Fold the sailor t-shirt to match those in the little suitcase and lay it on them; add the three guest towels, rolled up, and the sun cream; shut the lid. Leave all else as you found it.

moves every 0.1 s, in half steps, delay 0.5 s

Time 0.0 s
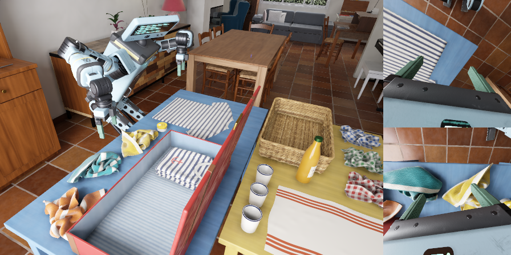C533 R414656478500600499519501598110e365582535 L493640634499600500518500598110e500604708

hold
B502498497
B505492490
B510485480
B515478471
B519472464
B522468459
B523467457
B522467457
B520470461
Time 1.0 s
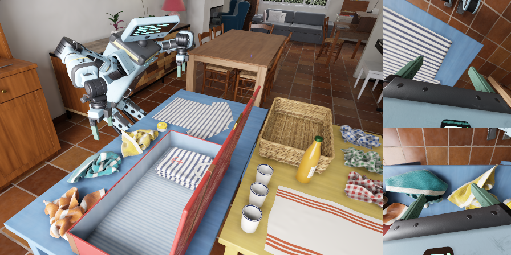C533 R408656473500600499523501597110e362582532 L494639626499600500522500598110e503604701

B517474467
B514480473
B509487483
B504495492
hold
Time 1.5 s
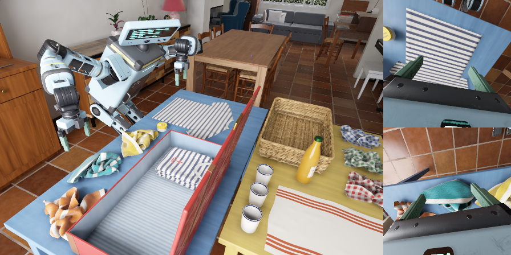C533 R384656450500600499539501592110e348582517 L494640586499600500538500592110e516604657

hold
hold
hold
hold
hold
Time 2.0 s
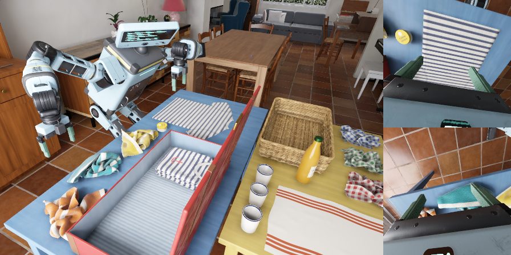C533 R374656444500600499544501590110e342582512 L492640573499600501543500590110e519604643

R534482505
R568464508
R581456510
R581456510
R579456509
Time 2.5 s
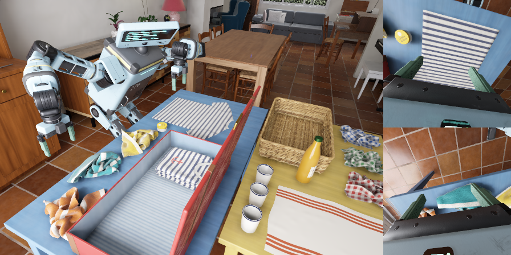C533 R374656445500600499544501590110e342582512 L492639574499600500543500590110e519604643

R579458509
R579458509
R579458509e543488484
R579456509e545488484
R579458509502500499500
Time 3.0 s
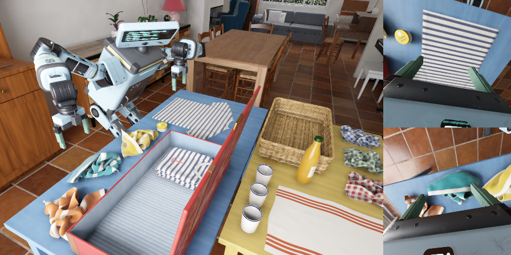C533 R393646447500600499544501590110e349578510 L492640574499600500543500590110e519604643

R579456507
R580456508
R579458509
R578458508
R578458508
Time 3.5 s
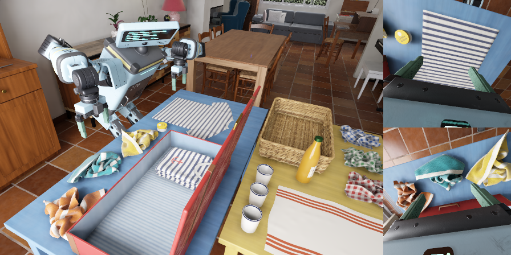C533 R414634450500600499544501590110e361574506 L492639574499600500543500590110e519604643

R578458508
R580456508
R573460509
R546476506
R516492501
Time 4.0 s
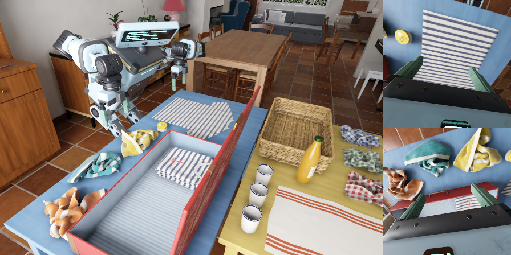C533 R436622452500600500544500590110e378569505 L492639574499600500543500590110e519604643

hold
hold
L536512518500504500500e511488532
L570522535500510500500e524496560
L586524544500512500500e528514562
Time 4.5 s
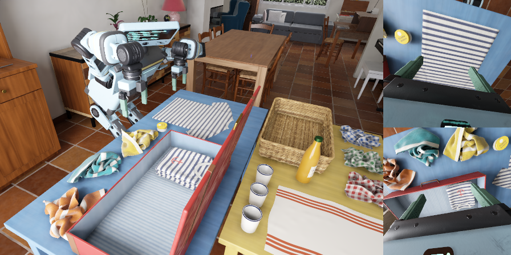C533 R454613455500600500543500590110e396566506 L493640574499600500543500590110e519604643

L583526543500512500500e525522558
L582526541500510500500
L582526541500510500500
L582524541500510500500
L582526541500510500500
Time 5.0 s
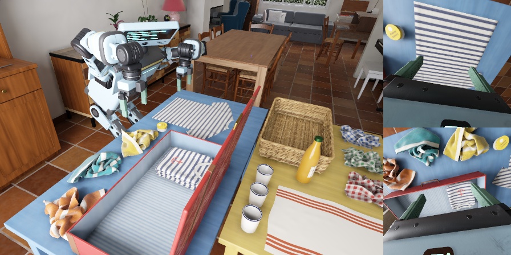C533 R453613455500600500543500590110e396566506 L502643579499600500548500588110e521603650

L584524540500512497500
L582524541500512497500
L583526543500510500500
L582526541500510500500e503512535
L584526540500510500500e501506529
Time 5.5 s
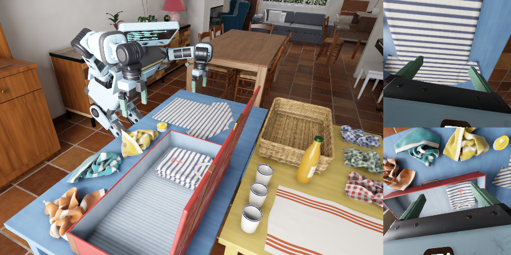C533 R453613455500600500543500590110e396566506 L525650591499600500556501583110e527610665

L582524541500512497500
L582526541500512497500
L577524538500510500500
L548514525
L516504508
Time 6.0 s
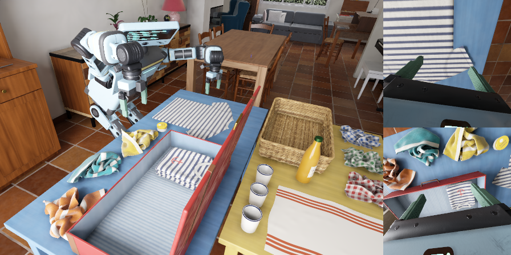C533 R453613455500600500543500590110e396566506 L547657603499600500565501576110e529615675

hold
hold
hold
hold
hold
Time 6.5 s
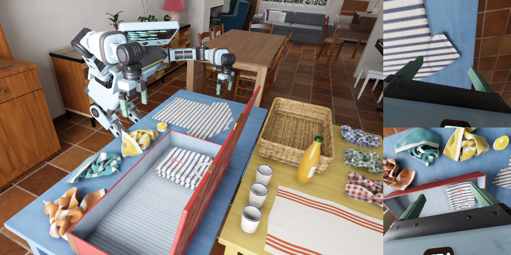C533 R453613455500600500543500590110e396566506 L565662612499600500571501571110e529618679

R500500500502500499500
R500498500502502496500
R500498500501502492500
R500496500503502488500
R499496498505502484500
R499494498506502481500e474502499
R499492498506502478500
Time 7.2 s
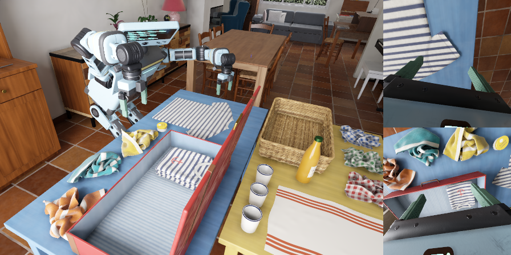C533 R453613455501600500544499590110e396566506 L565662612500600500570500571110e529618679

R502490499506502474500e464504499
R503488498506502471500e459506498
R503486498508504467500e455508496
R503482498510506463500e452512495
R504480499512506462500e449516495
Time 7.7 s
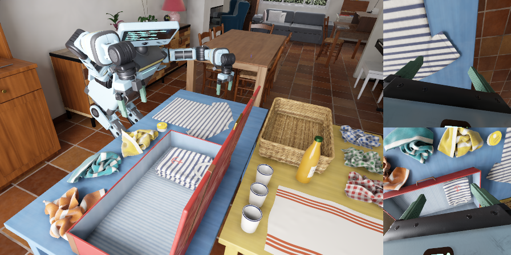C533 R453612454515599504545489589110e389567505 L565662612500600500570500571110e529618679

R506474498512506459500e448520493
R506470495513508456500e446524495
R507468492513510453500e446530495
R507464492515510449500e445536493
R506458491517510448500e447540492
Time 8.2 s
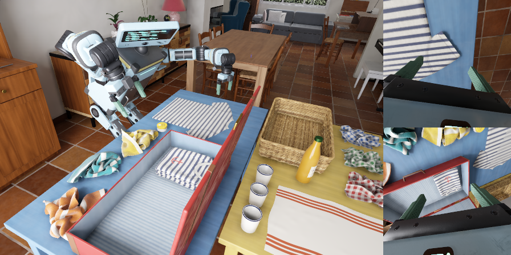C533 R454609454541591510542471586110e379569504 L565662612500600500570500571110e529618679

R505456489518512447500e449544491
R503454488521514447500e453548490
R503452483524514448500e457554489
R501452482525514447500e462556488
R500454480528514447500e469558485
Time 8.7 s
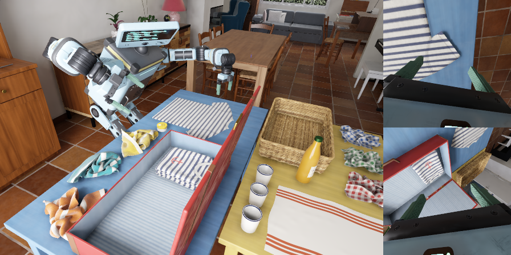C533 R455600453576563515530445578110e365576503 L565662612500600500570500571110e529618679

R501458477532512449500
R503462478537512453500
R507466480540510456500
R511470482541508458500
R520478483543506461500
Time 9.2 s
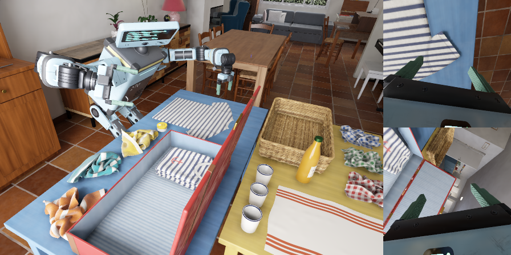C533 R456586448599510511502419559110e351593499 L565662612500600500570500571110e529618679

R529484489545502467500
R539486496544498475500
R545480504539500482500e534546475
R553478511529506492500e537544476
R573500521522508503500
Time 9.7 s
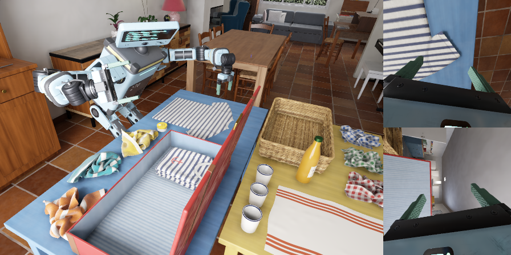C533 R457577443595470499472409531110e349607495 L565662612500600500570500571110e529618679

R600540539521502519500
R624578565518492531500
R632592597514484539500
R624594630507476547500
R606592655499468550500
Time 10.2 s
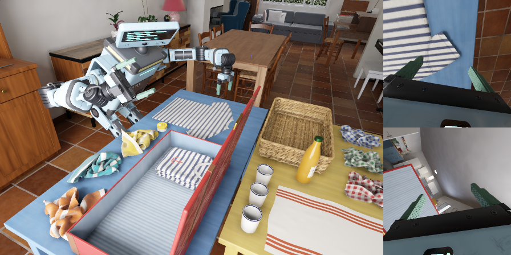C533 R468572442587454482453412498110e356621489 L565662612500600500570500571110e529618679

R588592678492458550500
R566588692484452549500
R540584701477446547500e580498498
R510578703471440546500e578488502
R482574699468436541500e572486504
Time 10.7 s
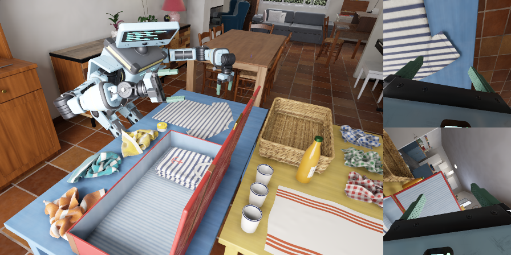C533 R500591463598484485482403482110e375628482 L565662612500600500570500571110e529618679

R458570687464432536500e573484509
R440562672460430534500e577474513
R434546647458436528500e575460517
R436534616459446522500e570454521
R438528588461452518500e559448524
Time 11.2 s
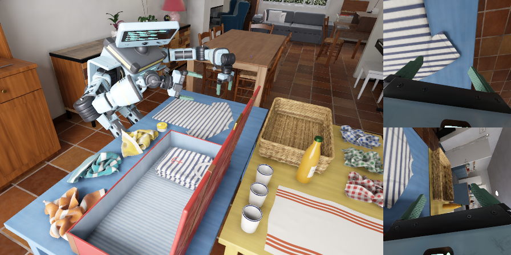C533 R515615516591531529531405503110e397629481 L565662612500600500570500571110e529618679

R440528566463458517500e549448523 Le500496500
R441528551462462516500e543448525
R442526540463464514500e539452526
R444522528463466514500e537450530
R450520517465470513500e530454528
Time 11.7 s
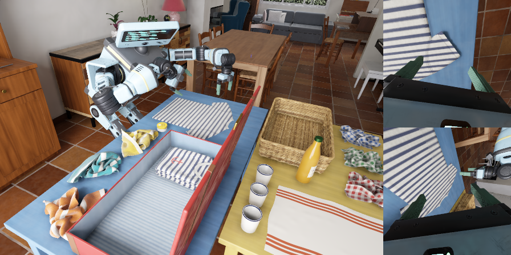C533 R498631562547571552537430562110e420618487 L565662612500600500570500571110e529618679

R454518509468474514500e523456525
R458516503469476512500e520460525
R463514500473480510500e516460525
R468510496475482510500e512462523
R471506494477484509500e510468520
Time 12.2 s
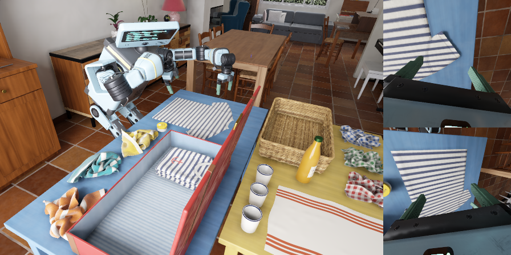C533 R484637573522590537519459589110e428607492 L565662612500600500570500571110e529618679

R475506493481488509500e510480517
R482504493485492506500e507484512
R486502495488492504500e504482512
R490500497492494503500
hold
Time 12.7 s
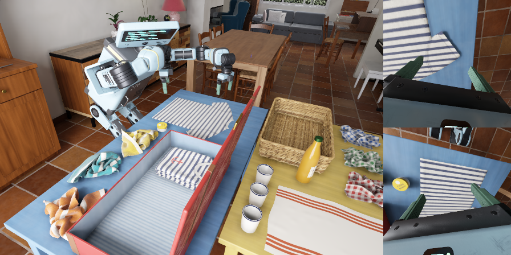C533 R473641574506599513502486599110e433595499 L565662612500600500570500571110e529618679

hold
R500500500
Re504508499
Re512524496
Re516532495
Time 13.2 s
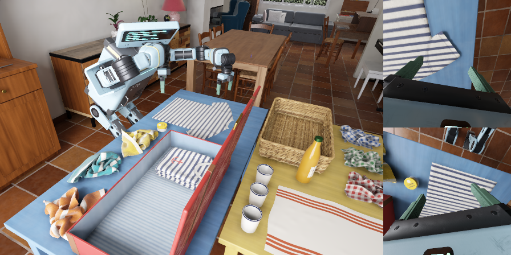C533 R468642573500600500493500600110e435591503 L565662612500600500570500571110e529618679

R504504505500500500460e519528499 L500502500500500500460
R514520532500496500460e539518523 L503506500500500500460
R526536563500490500460 L504512502500498500460
R534542577500488500460 L506514501500496500460
R534544577500490500460 L506514501500496500468
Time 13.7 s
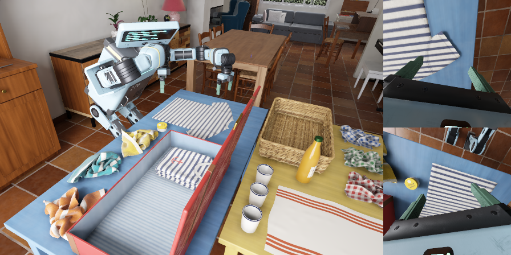C533 R468642573500600500493500600110e436593503 L565662612500600500570500571110e529618679

R531546576500490500472 L504514499500496500500
R532544578500490500500 L503512500
R534542577502490499500 L504512502499496498500
R534544577500488497500e543516570 L506514501
R534544577500488497500e540516575 L506514501500496500500
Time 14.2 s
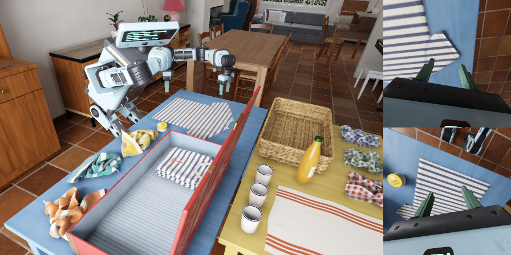C533 R474650586500600500486500599058e449598511 L566664612500600500569500572053e529619679

R534544577500490500500e538524579 L504514499
R533542575500490500500e532526578 L504514502500496500500
R530544572502490499500e526528573 L504516502
R521546552502492499500 L504528502500498500500
R511550529e513544528 L506544501500498500500e500514500
